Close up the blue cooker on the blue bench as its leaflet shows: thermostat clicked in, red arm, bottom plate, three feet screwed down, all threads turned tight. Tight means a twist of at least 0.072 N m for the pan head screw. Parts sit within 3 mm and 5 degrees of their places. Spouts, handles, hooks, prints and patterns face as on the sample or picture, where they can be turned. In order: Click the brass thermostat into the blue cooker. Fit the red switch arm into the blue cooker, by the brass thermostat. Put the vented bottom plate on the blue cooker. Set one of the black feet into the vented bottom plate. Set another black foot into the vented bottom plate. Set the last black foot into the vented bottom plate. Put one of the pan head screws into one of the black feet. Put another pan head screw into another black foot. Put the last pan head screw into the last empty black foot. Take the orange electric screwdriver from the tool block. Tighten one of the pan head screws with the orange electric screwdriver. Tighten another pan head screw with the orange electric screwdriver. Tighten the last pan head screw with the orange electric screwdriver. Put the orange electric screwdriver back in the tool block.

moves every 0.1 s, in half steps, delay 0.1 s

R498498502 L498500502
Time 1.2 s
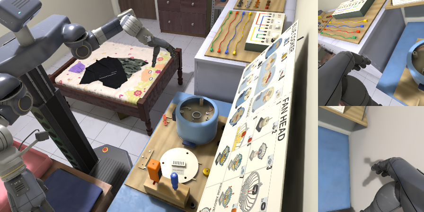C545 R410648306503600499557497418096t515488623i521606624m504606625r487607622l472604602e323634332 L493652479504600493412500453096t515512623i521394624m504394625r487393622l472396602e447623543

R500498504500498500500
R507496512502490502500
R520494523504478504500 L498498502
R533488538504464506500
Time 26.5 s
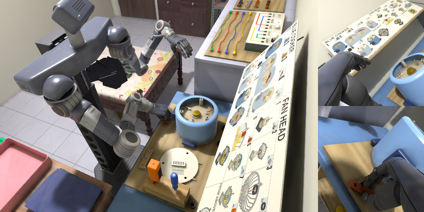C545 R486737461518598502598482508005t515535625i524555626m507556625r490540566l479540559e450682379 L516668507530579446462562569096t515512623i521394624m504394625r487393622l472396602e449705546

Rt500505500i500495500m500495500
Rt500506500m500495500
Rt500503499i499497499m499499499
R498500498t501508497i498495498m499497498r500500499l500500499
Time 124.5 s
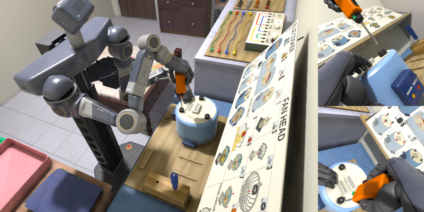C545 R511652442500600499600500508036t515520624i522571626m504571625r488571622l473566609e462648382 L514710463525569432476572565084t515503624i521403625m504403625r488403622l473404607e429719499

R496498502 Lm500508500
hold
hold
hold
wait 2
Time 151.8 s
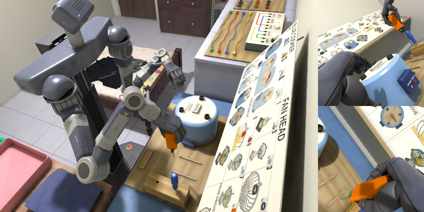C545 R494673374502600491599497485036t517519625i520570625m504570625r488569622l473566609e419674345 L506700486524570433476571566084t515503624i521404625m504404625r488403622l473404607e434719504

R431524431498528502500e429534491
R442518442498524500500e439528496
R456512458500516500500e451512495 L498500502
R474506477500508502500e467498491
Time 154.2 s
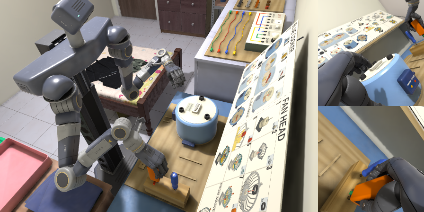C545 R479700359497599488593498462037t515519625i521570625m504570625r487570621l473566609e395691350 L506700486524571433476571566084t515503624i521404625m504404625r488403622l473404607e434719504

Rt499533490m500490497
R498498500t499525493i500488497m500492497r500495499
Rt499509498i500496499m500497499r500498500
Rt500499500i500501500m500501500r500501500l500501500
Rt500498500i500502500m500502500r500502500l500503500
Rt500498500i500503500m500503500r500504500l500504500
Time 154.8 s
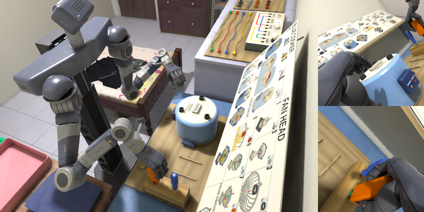C545 R479700359497599488593498462040t516516625i521571626m504571625r487571622l473567609e395691350 L506700486524571433476571566084t515503624i521404625m504404625r488403622l473404607e434719504

Rt500497500i500504500m500504500r500504500l500505500
Rt500491500i500511500m500511500r500511500l500516500
Rt500491500i500513500m500512500r500512500l500518500
hold
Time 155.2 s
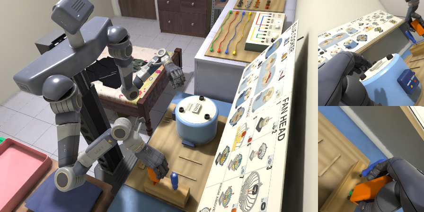C545 R479700359497599488593498462055t515510625i521580626m504580625r487580622l472580610e395691350 L506700486524570433476571566084t515503624i521404625m504404625r488403622l473404607e434719504

Rt500498500
Rl500501500
Rt500501500
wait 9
R496498502
hold
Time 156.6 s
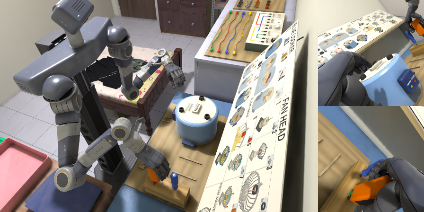C545 R479700359497599488593498462064t515507625i521586626m504586625r487586622l472589609e395691350 L506700486524571433476571566084t515503624i521404625m504404625r488403622l473404607e434719504

R496492502
R496484502
R498474502
R498468500
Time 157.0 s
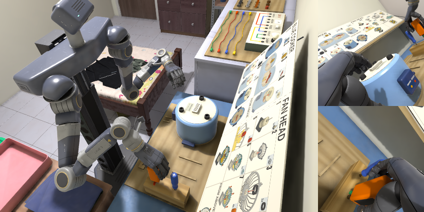C545 R479698359497599488593498462064t515507625i521586626m504586625r487586622l472589609e396689349 L506700486524570433476571566084t515503624i521404625m504404625r488403622l473404607e434719504

R498466500
R498464500
R498460502
R498456502
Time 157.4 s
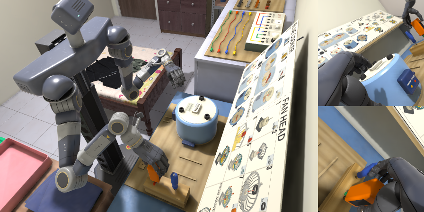C545 R479690359497599488593498462064t515507625i521586626m504586625r487586622l472589609e400685346 L506700486524570433476571566084t515503624i521404625m504404625r488403622l473404607e434719504

R498456500
R496456502500498498500e515468484
R487462509501494492500
R472470519505490485500
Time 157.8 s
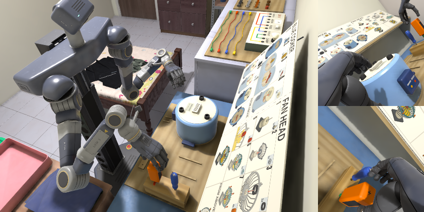C545 R479681360499599487593497464064t515507625i521586626m504586625r487586622l472589609e402680343 L506700486524570433476571566084t515503624i521404625m504404625r488403622l473404607e434719504

R457470528508486479500
R449470535510484477500
R457476532508488483500
R471486527505494491500e474502501
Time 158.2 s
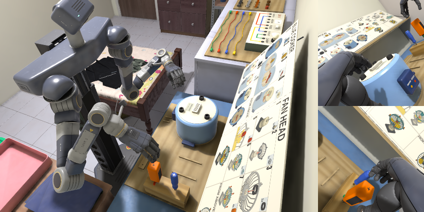C545 R470675366515599494595484473064t515507625i521586626m504586625r487586622l472589609e394686347 L506700486524570433476571566084t515503624i521404625m504404625r488403622l473404607e434719504

R485494516e481490492
hold
hold
hold
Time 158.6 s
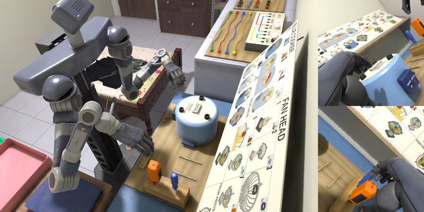C545 R468673369517598495595483474064t515507625i521586626m504586625r487586622l472589609e392685346 L506700486524571433476571566084t515503624i521404625m504404625r488403622l473404607e434719504

hold
hold
hold
hold
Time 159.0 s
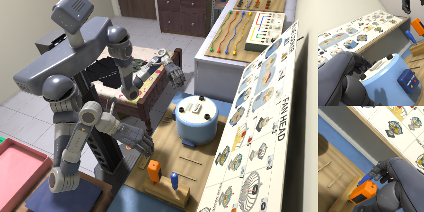C545 R468673369517599496595483474064t515507625i521586626m504586625r487586622l472589609e392685346 L506700486524571433476571566084t515503624i521404625m504404625r488403622l473404607e434719504

hold
hold
hold
hold
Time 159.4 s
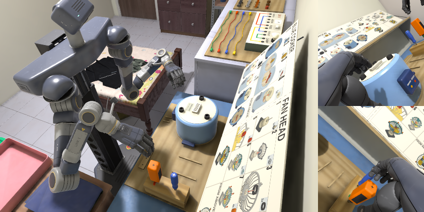C545 R468674369517599496595483474064t515507625i521586626m504586625r487586622l472589609e392685346 L506700486524571433476571566084t515503624i521404625m504404625r488403622l473404607e434719504

done
